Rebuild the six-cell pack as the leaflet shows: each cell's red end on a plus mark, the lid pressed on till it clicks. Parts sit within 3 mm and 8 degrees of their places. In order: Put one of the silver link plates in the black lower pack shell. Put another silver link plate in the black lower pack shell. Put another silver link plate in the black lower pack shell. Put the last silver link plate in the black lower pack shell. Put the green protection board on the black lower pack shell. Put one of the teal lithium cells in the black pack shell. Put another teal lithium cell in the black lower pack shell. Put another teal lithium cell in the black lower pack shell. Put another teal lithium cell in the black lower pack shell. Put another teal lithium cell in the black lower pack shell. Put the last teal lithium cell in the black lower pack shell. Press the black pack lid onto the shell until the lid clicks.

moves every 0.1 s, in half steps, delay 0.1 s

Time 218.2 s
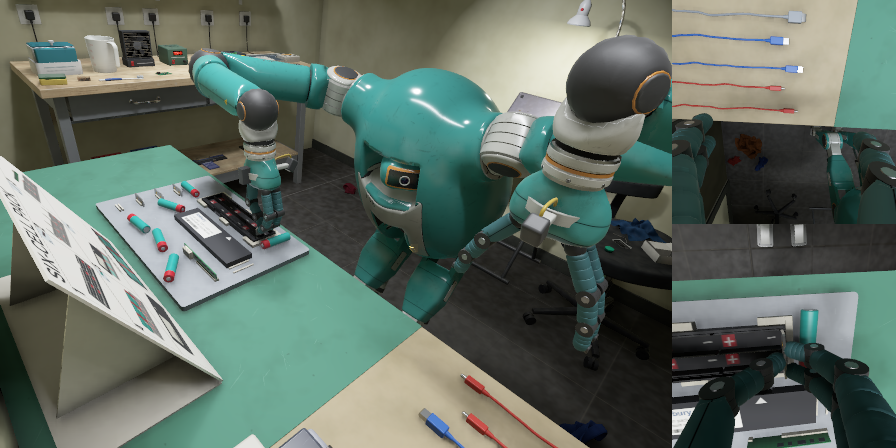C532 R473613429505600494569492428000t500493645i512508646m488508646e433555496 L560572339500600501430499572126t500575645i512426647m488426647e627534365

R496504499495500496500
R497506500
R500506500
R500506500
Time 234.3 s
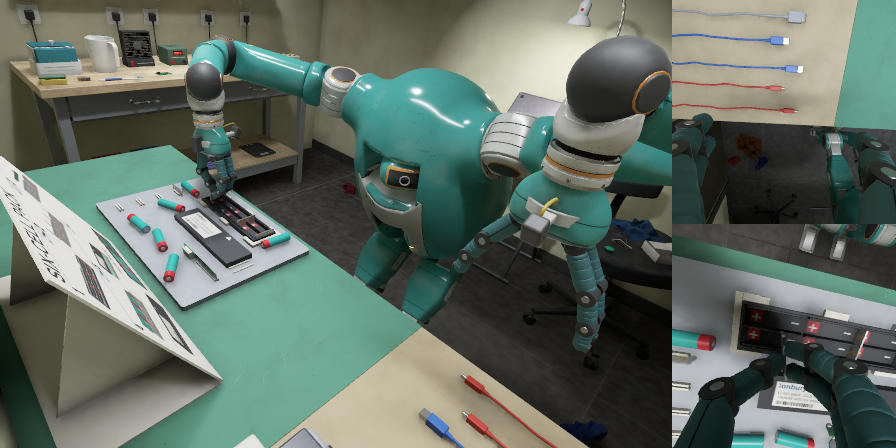C532 R445610455505600496582493443000t500493645i512508646m488507646e432552531 L560572339500600501430499572126t500575645i512426647m488426647e627534365

R520518498500522500500
R508516499
R501508498
hold
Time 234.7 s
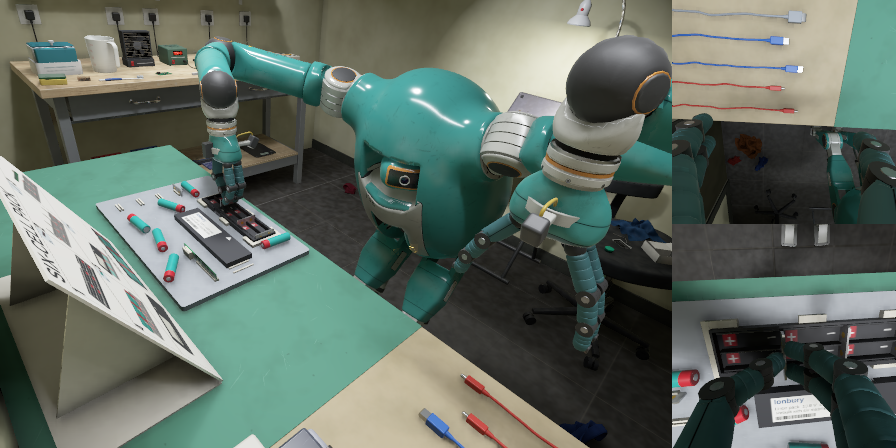C532 R450613454505600495569493428000t500493645i512508646m488507646e431553530 L560572339500600501430499572126t500575645i512426647m488426647e627534365

hold
R500500500
hold
R500502500498500499500
R499504502497502497500
R497506500495502496500
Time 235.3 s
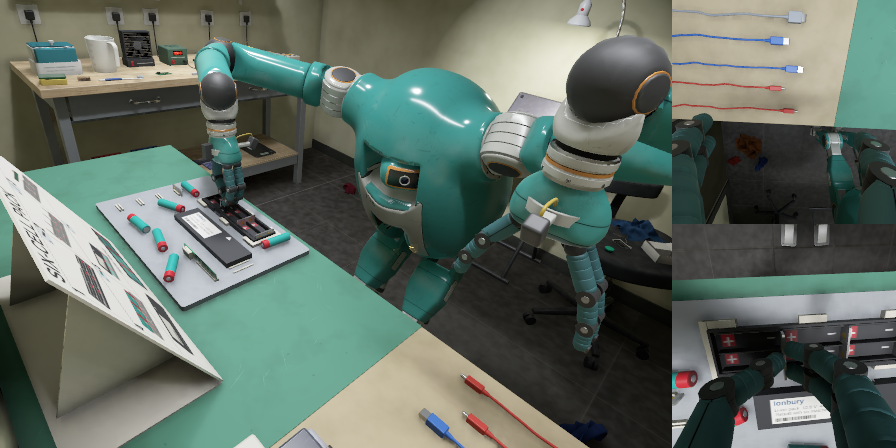C532 R450614454505600494569492428000t500493645i512508646m488507646e431553530 L560572339500600501430499572126t500575645i512426647m488426647e627534365

R497506500
R499506502500500497500
R500506500
hold
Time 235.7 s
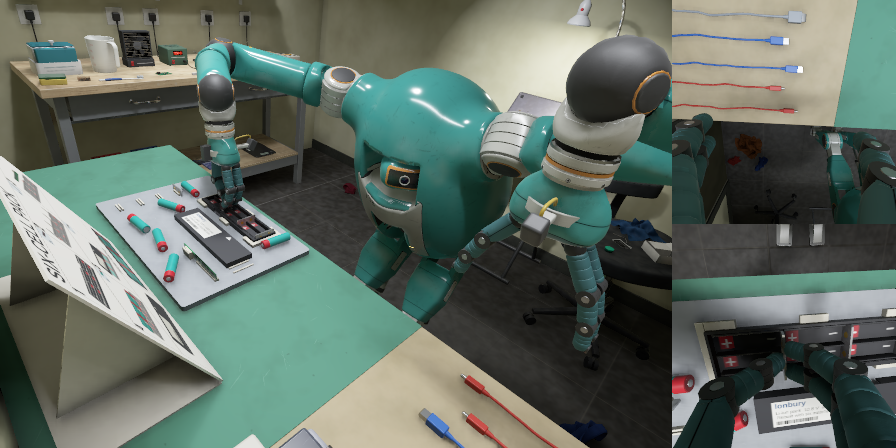C532 R449615454507599492568489428000t500493645i512508646m488507646e432554532 L560572339500600501430499572126t500575645i512426647m488426647e627534365

R501504498
R500506500
R500508500
R500500500
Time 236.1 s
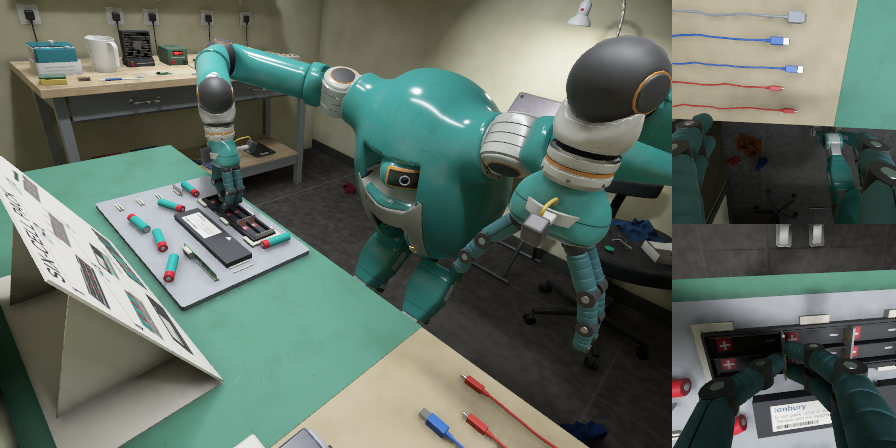C532 R449616454508599492568489428000t500493645i512508646m488507646e432554531 L560572339500600501430499572126t500575645i512426647m488426647e627534365

Rt500510496i500490496
hold
hold
hold
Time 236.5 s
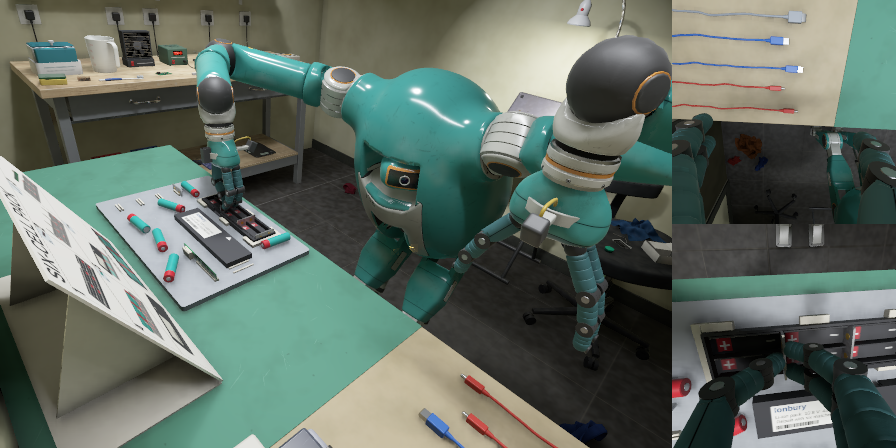C532 R450616454508599492568489428000t500493645i512507646m488508646e432554531 L560572339500600501430499572126t500575645i512426647m488426647e627534365

hold
Ri500491496
R500500500t500505498i500496498m500496499
Rt500499500i500501500m500501500
R500498500t500498500i500502500m500502500
Rt500497500i500503500m500503500
R500490500t500496500i500503500m500504500
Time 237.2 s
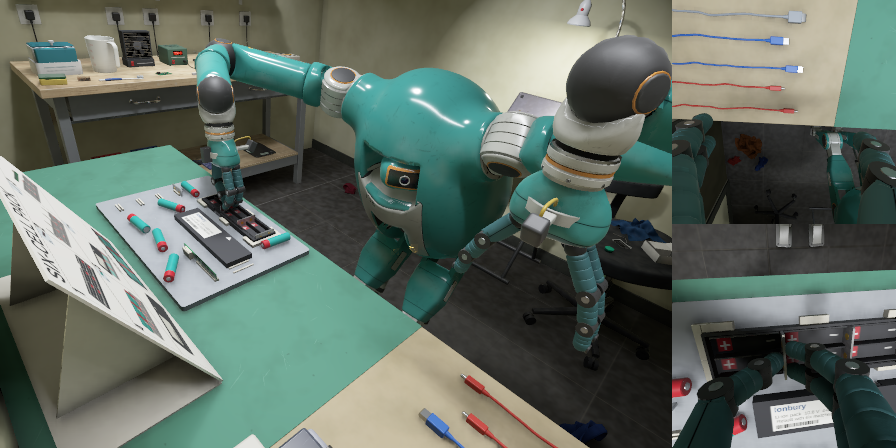C532 R450616454508599493568489428001t500491646i512509647m488509646e432554531 L560572339500600501430499572126t500575645i512426647m488426647e627534365

R500484500t500493500i500506500m500506500
R500486500i500504500m500504500
Ri500503500
hold
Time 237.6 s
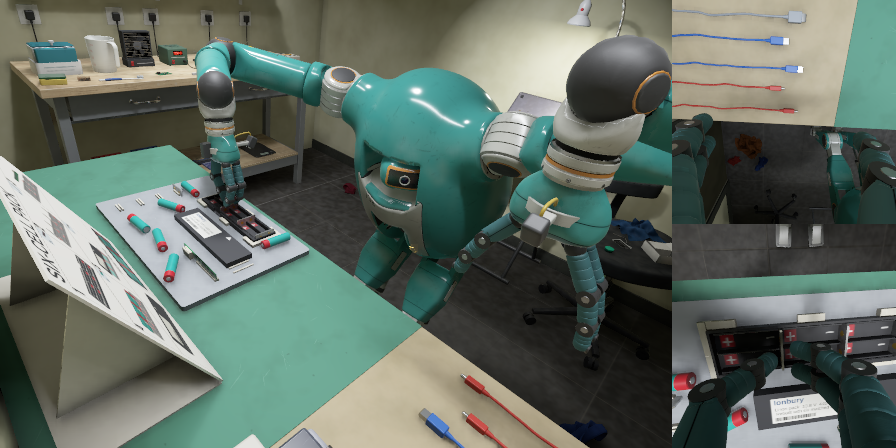C532 R450613454508599492568489428012t500485646i512514647m488514646e432553531 L560572339500600501430499572126t500575645i512426647m488426647e627534365

hold
R491490505500488500500
R480482509500472500500
R465482515499454502500
R454490522500438503500
